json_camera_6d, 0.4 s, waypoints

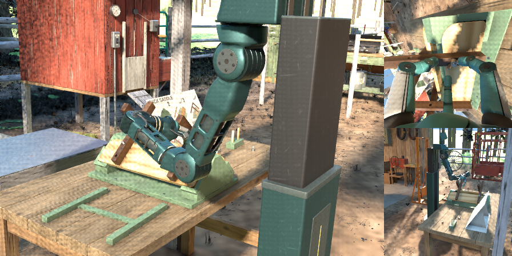R -50 72 1610, 36 56 75, -81 58 -4, 46, tips 0 -31 153, 28 16 153, -27 16 153. Base. Camera 641, 4 -97 -25
{"arm": {"position": [-0.050, 0.072, 1.610], "rotation": [0.454, 0.596, -0.663, -0.814, 0.579, -0.037], "gripper": 0.046, "thumb": [0.000, -0.031, 0.153], "index": [0.028, 0.016, 0.153], "middle": [-0.027, 0.016, 0.153]}, "base": [0.000, 0.000, 0.000]}

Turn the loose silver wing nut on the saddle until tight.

{"arm": {"position": [-0.050, 0.079, 1.629], "rotation": [0.615, 0.457, -0.643, -0.699, 0.694, -0.175], "gripper": 0.046, "thumb": [0.000, -0.031, 0.153], "index": [0.028, 0.016, 0.153], "middle": [-0.027, 0.016, 0.153]}, "base": [0.000, 0.000, 0.000]}
